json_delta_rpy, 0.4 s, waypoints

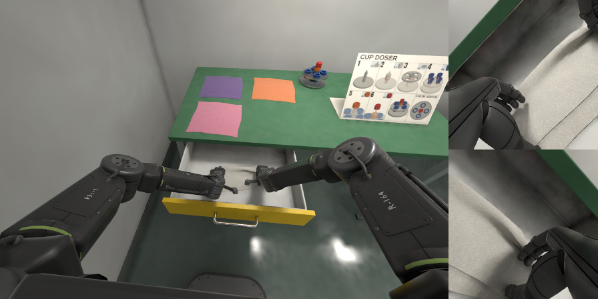R 559 -117 725, 3 0 -100, 100 0 3, 35, tips 12 15 104, 18 63 105, 3 64 106, -11 63 102, -23 65 91. L 534 56 727, 12 0 -99, -99 0 -12, 70, tips 13 2 105, 18 -81 106, 3 -81 105, -11 -81 102, -23 -81 90. Base. Head 5 50. Camera 130 7 1441, 64 6 -77, 9 -100 0

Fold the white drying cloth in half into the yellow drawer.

{"right": {"position": {"x": 0.2, "y": -3.0, "z": -0.9}, "grip": 0.43, "thumb": {"thumb_x": 0.2, "thumb_y": -0.1, "thumb_z": 0.0}, "index": {"index_x": 0.0, "index_y": 0.2, "index_z": 0.0}, "middle": {"middle_x": 0.0, "middle_y": 0.0, "middle_z": -0.8}, "ring": {"ring_x": 0.0, "ring_y": 0.1, "ring_z": 0.0}, "little": {"little_x": 0.2, "little_y": -0.1, "little_z": -0.2}}, "left": {"position": {"x": 0.2, "y": -0.1, "z": -2.6}, "rotation": {"roll": 0.0, "pitch": -0.4, "yaw": 0.1}, "grip": 0.84, "thumb": {"thumb_x": 1.0, "thumb_y": -2.1, "thumb_z": 0.2}, "index": {"index_x": 0.0, "index_y": -0.2, "index_z": 0.0}, "middle": {"middle_x": 0.0, "middle_y": -0.2, "middle_z": 0.0}, "ring": {"ring_x": 0.0, "ring_y": -0.2, "ring_z": 0.0}, "little": {"little_x": -0.2, "little_y": -1.4, "little_z": -0.2}}, "base": {"forward": -0.1, "left": 0.1, "turn_left": 0.0}}
